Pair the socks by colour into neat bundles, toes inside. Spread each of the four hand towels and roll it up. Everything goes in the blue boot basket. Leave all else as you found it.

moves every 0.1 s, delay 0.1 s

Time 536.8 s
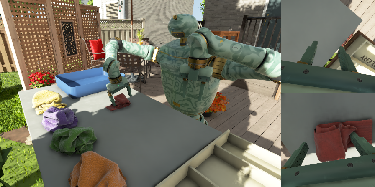C523 R477601460516598514423521439100e461529522 L551567396500600500585500448050e620533378

R502506501489500513500
R501505501490500512487e499492511
R500502500494500507500
R500500500498500503490
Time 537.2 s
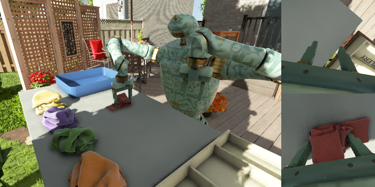C523 R478603460500600500422500438087e460526526 L551567396500600500585500448050e620533378

R499500499499499501490
R499500499499499501490
R499500499499500501490
R499500499499500501490
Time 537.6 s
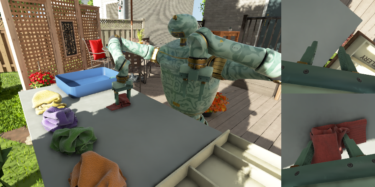C523 R477604459498600499422498437067e460526526 L551567396500600500585500448050e620533378

R498500499499500501490
R498500499499500501490
R499499499499500501490
R499499500499500501491
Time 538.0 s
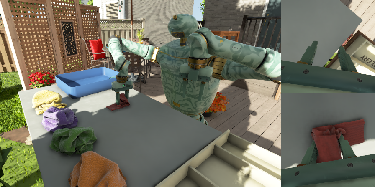C523 R476604459497600497422496438047e460526527 L551567396500600500585500448050e620533378

hold
R500500500
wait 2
R501501501501500499504
R501502501503500497506
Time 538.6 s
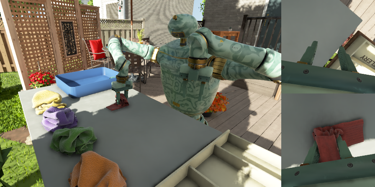C523 R476604459496600497422495438038e460526527 L551567396500600500585500448050e620533378

R501502501504500496500
R501502501503500496509
R500501500502500497500
R498499499501501498509
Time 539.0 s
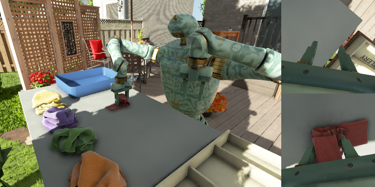C523 R476605459502600502422503437053e460528525 L551567396500600500585500448050e620533378

R497499498501500499500
R497499497501500499509
R497499498501500499500
R497498498501500499509
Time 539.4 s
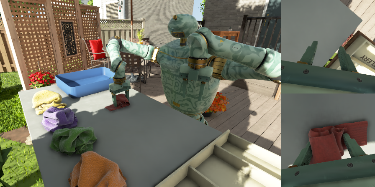C523 R475605458504600504422506438071e460528524 L551567396500600500585500448050e620533378

R497499498
R497499497501500499510
R497499498
R497497498500500499500
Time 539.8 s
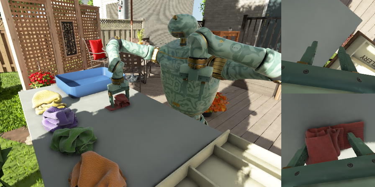C523 R473604456506600505422508438090e461529522 L551567396500600500585500448050e620533378

R498490499
R500484500500500500505
R501480500
R501480501500500500491
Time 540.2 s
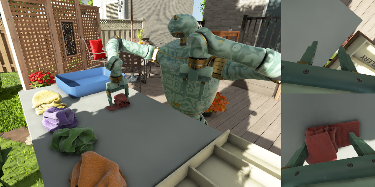C523 R473599456506600505422508438095e462526523 L551567396500600500585500448050e620533378

R501482501499500501500
R501484501498500502492
R502484501498500503500
R502484502498500503492
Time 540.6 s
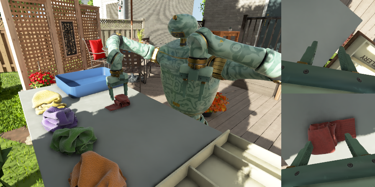C523 R473592456504600503422505438078e463521525 L551567396500600500585500448050e620533378

R502484502498500503500
R502485501498500503500
R501490501
hold
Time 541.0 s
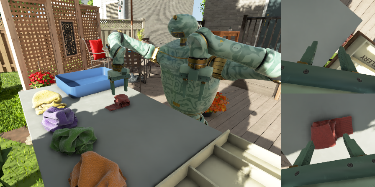C523 R474585457500600500422500438070e463518527 L551567396500600500585500448050e620533378

hold
R500500500
R501501501500500500485
R502507503
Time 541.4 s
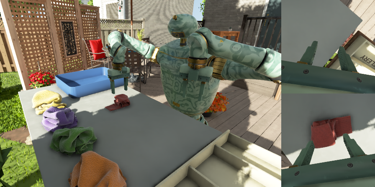C523 R474585457500600500422500438062e463518527 L551567396500600500585500448050e620533378

R503513506500500500478
R503516508
R504517508
R502516505499500500500
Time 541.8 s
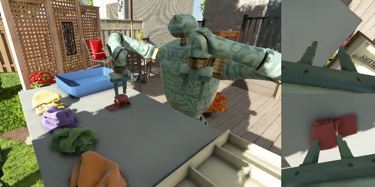C523 R475592460500600500422500438040e462521529 L551567396500600500585500448050e620533378

R501517502
R501517500
R501516500
R500509500
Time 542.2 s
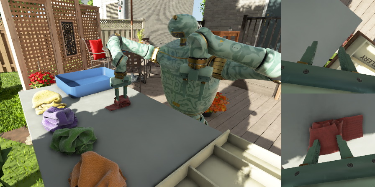C523 R475600460500600500422500438040e460525528 L551567396500600500585500448050e620533378

hold
hold
R501500501500500500490
R501500501500500500490
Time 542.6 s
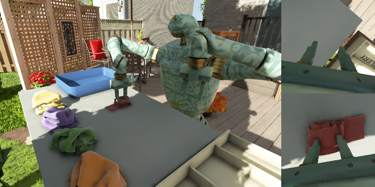C523 R475600460500600500422500438030e460526528 L551567396500600500585500448050e620533378

R500499500500500500497
R500499500
hold
hold
R500500501500500500490
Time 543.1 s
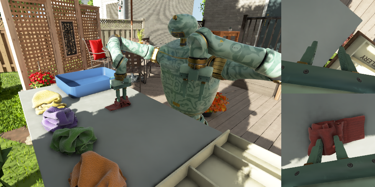C523 R475600460500600500422500438028e460526528 L551567396500600500585500448050e620533378

R500500501500500500490
R501500500500500500497
hold
R500499500500500500493
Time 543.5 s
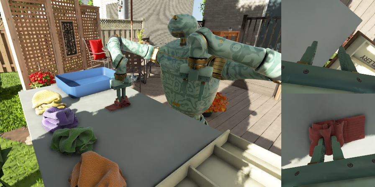C523 R475601460500600500422500438015e460526528 L551567396500600500585500448050e620533378

R500499501500500500492
R500499501
hold
hold
hold
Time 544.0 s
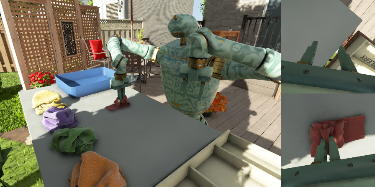C523 R475600460500600500422500438007e460525528 L551567396500600500585500448050e620533378

R503488501
R506477503
R508473504
R508474504
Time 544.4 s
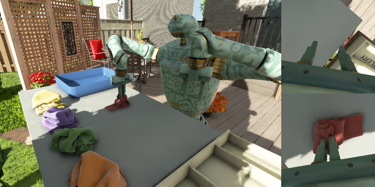C523 R477593461500600500422500438007e461521530 L551567396500600500585500448050e620533378

R511478506500502500500
R516481509500505500500
R518482510500506500500
R519484510500506500500
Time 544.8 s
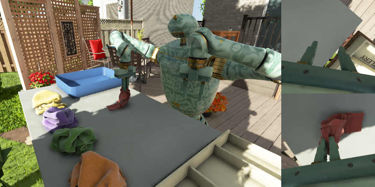C523 R483584465500600499418499442007e463516533 L551567396500600500585500448050e620533378

R522493510500505500500e504491503
R525503512501505500500
R526508512500506500500
R526509512500506499500
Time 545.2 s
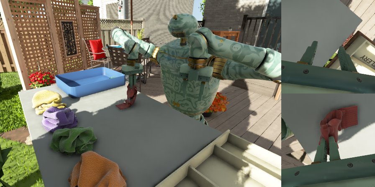C523 R494584469499600500414499450007e464514534 L551567396500600500585500448050e620533378

R521513510500504499500
R516517508500503500500
R513519507500502500500
R512518507500502500500
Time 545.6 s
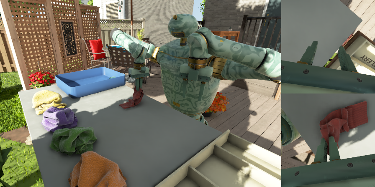C523 R501591473499600500411499454007e463517531 L551567396500600500585500448050e620533378

R508510504
R503503502
R501500501500500499500
hold
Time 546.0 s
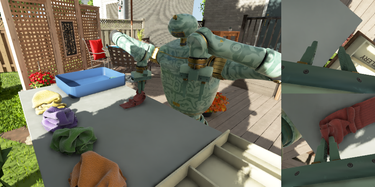C523 R503594474500600500411500455007e462518530 L551567396500600500585500448050e620533378

hold
hold
R502503501499500503500
R504506502498500505500
R505507502497500506500
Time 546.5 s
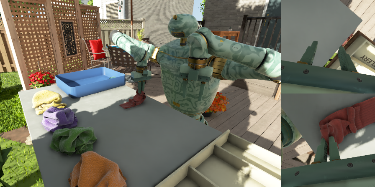C523 R504595475497600499411497455007e463518529 L551567396500600500585500448050e620533378

R505507502497500506510
R505504503498500503500
R504501503499500501517
R504500503
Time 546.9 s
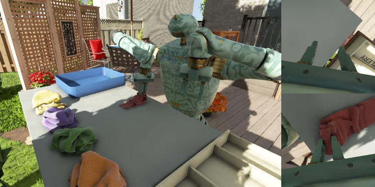C523 R506597476491599496411490455031e464518527 L551567396500600500585500448050e620533378

R503497502
R501487500501500497500
R498477499503500495500
R497473499503500494500
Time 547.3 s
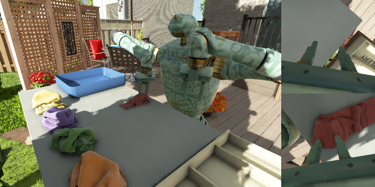C523 R506594476494600497411493455034e464516530 L551567396500600500585500448050e620533378

R496474497503500494504
R487486492502499496500
R479498487501497499504
R475503484500497500500
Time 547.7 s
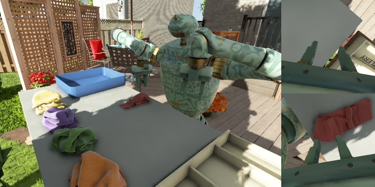C523 R502586473501600500411501454041e463515532 L551567396500600500585500448050e620533378

R475503484500497500504e500501497
R475504484500497501500
R477504485500498501500
R486502491
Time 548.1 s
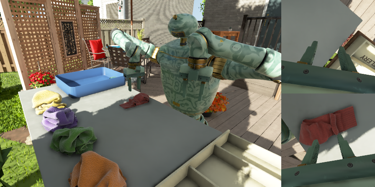C523 R491587466501600500413501450045e463517530 L551567396500600500585500448050e620533378

R495500498499499501500
hold
hold
R500507496502498498486
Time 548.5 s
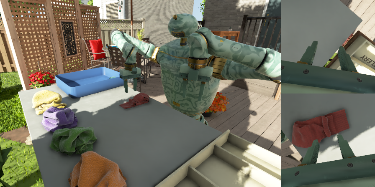C523 R488588464500600500414500449045e463517530 L551567396500600500585500448050e620533378

R499514493503495495473
R498517492503494495500
R498517493503494495489
R499517493503494495500
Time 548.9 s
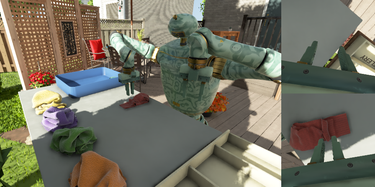C523 R488594461506600505418508443005e462522525 L551567396500600500585500448050e620533378

R499516494503495496500
R499513496502497498500
R500510499
R500509501
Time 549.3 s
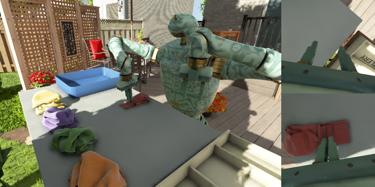C523 R487600459511599509422514439004e462526521 L551567396500600500585500448050e620533378

R500508501
R500508500
R500508500
R498505499
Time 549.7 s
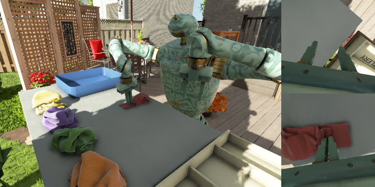C523 R487604459511599509422514439004e462529520 L551567396500600500585500448050e620533378

R495501497
R494500495
R494499495
R495499496
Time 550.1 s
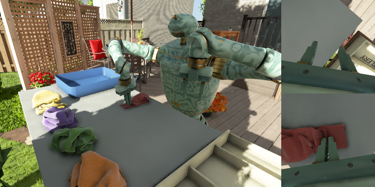C523 R485605457511599509422514439004e462529519 L551567396500600500585500448050e620533378

R495499496
R494500495
R494500495
R494499496
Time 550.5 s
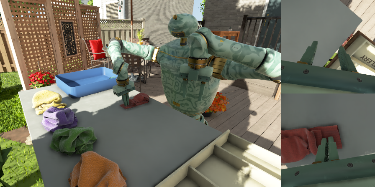C523 R482605455511599509422514439004e462530518 L551567396500600500585500448050e620533378

R495498496499500500508
R497494498497500503500
R499488500496500506508
R501485500495500507500
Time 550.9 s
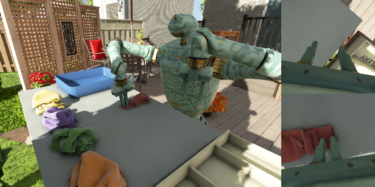C523 R480603454508599506422510438020e462528519 L551568396500600500585500448050e620533378

R502486501494500507516
R505489504
R508493507
R506496505
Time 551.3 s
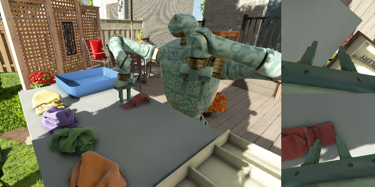C523 R482598455500600500421500438036e463524522 L551567396500600500585500448050e620533378

hold
hold
hold
R507510504500499501508
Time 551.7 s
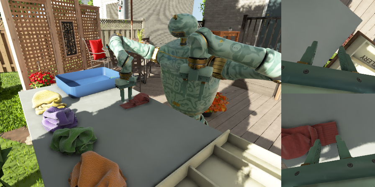C523 R483598456501600500422501438036e463524522 L551567396500600500585500448050e620533378

R513518507
R510517505
R503511502
R501506501
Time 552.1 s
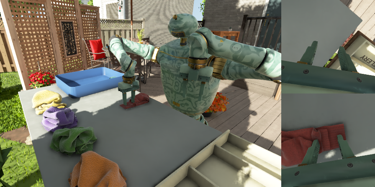C523 R486605457500600500422500437044e462527521 L551567396500600500585500448050e620533378

hold
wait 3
R500501500
hold
hold
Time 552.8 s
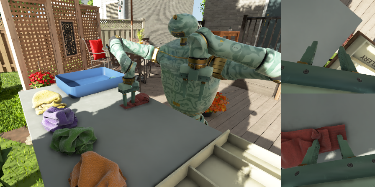C523 R486605457500600500422500437044e462527521 L551567396500600500585500448050e620533378

R500501500
hold
R500502500500500500494
hold
R498501499500500501495
R497501498
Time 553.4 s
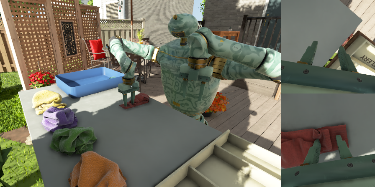C523 R486605457500600501422501437033e462527521 L551567396500600500585500448050e620533378

R497502498499500500496
R497502499
R497501499500500501494
R498501498500500501500
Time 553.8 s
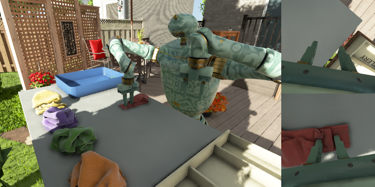C523 R485605457500600500422500437024e462527521 L551567396500600500585500448050e620533378

R498502498500500500494
R497502498
R497501498499500501495
R497501498
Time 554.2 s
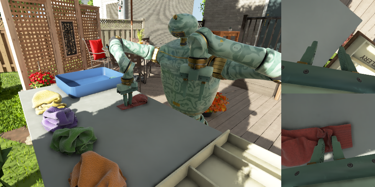C523 R484605456500600501422501437014e462528520 L551567396500600500585500448050e620533378

R497502499500500500493
R497502498500500500493
R497502498500500500495
hold
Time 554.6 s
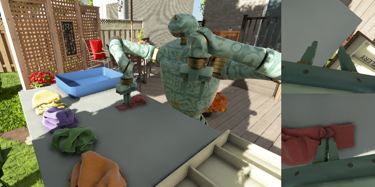C523 R483605455500600500422500437003e462528520 L551567396500600500585500448050e620533378

hold
hold
R499497499
R498495499499501501500
R498494499
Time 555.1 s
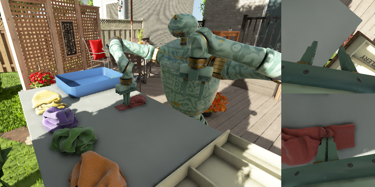C523 R483604455500600500422500437003e462527520 L551567396500600500585500448050e620533378

R498493498
R495495496
R493499495
R493501495
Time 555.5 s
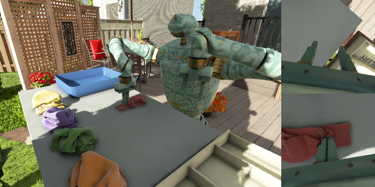C523 R481603453500600500422499438003e462527520 L551567396500600500585500448050e620533378

R492501494
R493501494
R493501494
R493500493
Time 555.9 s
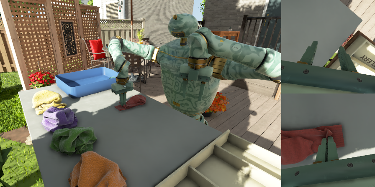C523 R478603450500600500422500438003e463528518 L551567396500600500585500448050e620533378

R493500494500500500510
R495501496500500500508
R498502499499500501512
R500502500
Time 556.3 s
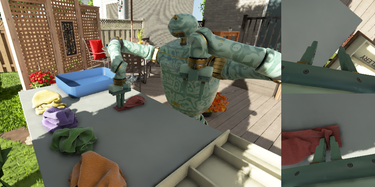C523 R475604448500600500422500438011e463529517 L551567396500600500585500448050e620533378

R500501500500500500514
R501495501
R502490502500500500507
R503487502
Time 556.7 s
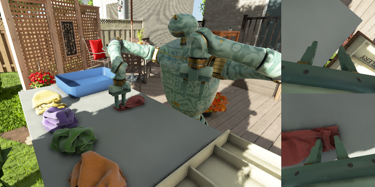C523 R475603448499600500422499438036e463528517 L551568396500600500585500448050e620533378

R504488503
R509493507
R514498510
R510500508
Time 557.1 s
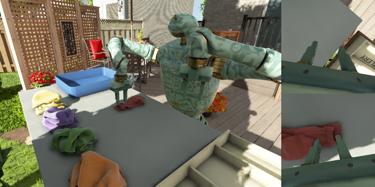C523 R478599450499600499422499438036e463525519 L551567396500600500585500448050e620533378

hold
hold
hold
R496507495502500498506
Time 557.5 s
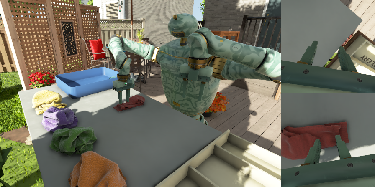C523 R480599452499600499422499438036e463525520 L551567396500600500585500448050e620533378

R492513491503500496500
R494514494
R498511499
R501505501
